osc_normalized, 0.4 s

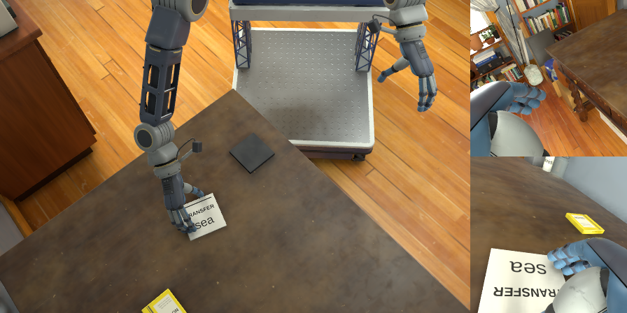R 860 -259 795, 13 48 -87, 99 -7 11, 81, tips 14 -7 103, 18 88 104, 3 89 105, -11 89 102. L 639 200 1003, 38 -28 -88, -70 -71 -7, 81, tips 13 16 100, 18 -95 101, 3 -96 102, -11 -96 99. Camera 1294 -37 1911, -46 -11 -88, -9 99 -8

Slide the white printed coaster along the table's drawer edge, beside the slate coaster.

[-0.064, 0.460, -0.007, -0.010, 0.000, 0.133, -1.00, 0.000, 0.000, 0.000, 0.000, 0.000, 0.000, 0.000, 0.000, 0.000, 0.000, 0.000, 0.000, 0.000, 0.000, 0.000, 0.000, 0.000, 0.000, -1.00, 0.000, 0.000, 0.000, 0.000, 0.000, 0.000, 0.000, 0.000, 0.000, 0.000, 0.000, 0.000]
